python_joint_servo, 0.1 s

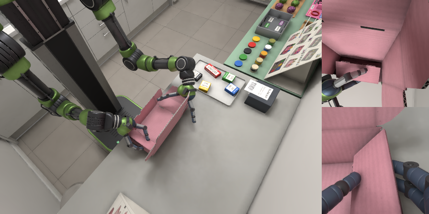R joints -11 -8 123 35 -64 75, 562 -88 50, 82 1 -57, 6 -100 7, 34, tips 0 -27 143, 12 24 147, -12 24 144. L joints 11 11 104 46 -74 -161, 579 125 57, 1 -81 -59, 100 6 -7, 126, tips 0 102 127, 12 -103 128, -12 -103 129. Torso joints 556. Base. Camera 850 -193 844, -38 33 -87, 76 64 -9
right.servo_j([-0.198, -0.145, 2.155, 0.609, -1.125, 1.303])
right.gripper.move(0.034)
right.move_thumb(0.000, -0.027, 0.143)
right.move_index(0.012, 0.024, 0.147)
right.move_middle(-0.012, 0.024, 0.144)
left.servo_j([0.186, 0.189, 1.808, 0.798, -1.294, -2.804])
left.gripper.move(0.126)
left.move_thumb(0.000, 0.102, 0.127)
left.move_index(0.012, -0.103, 0.128)
left.move_middle(-0.012, -0.103, 0.129)
torso.move(0.556)
base.move(0.000, 0.000, 0.000)

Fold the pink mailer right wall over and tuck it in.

right.servo_j([-0.202, -0.139, 2.137, 0.589, -1.132, 1.301])
right.gripper.move(0.019)
right.move_thumb(0.000, 0.000, 0.133)
right.move_index(0.012, -0.005, 0.135)
right.move_middle(-0.012, 0.015, 0.142)
left.servo_j([0.184, 0.168, 1.874, 0.748, -1.383, -2.683])
left.move_thumb(0.000, 0.103, 0.126)
left.move_middle(-0.012, -0.102, 0.129)
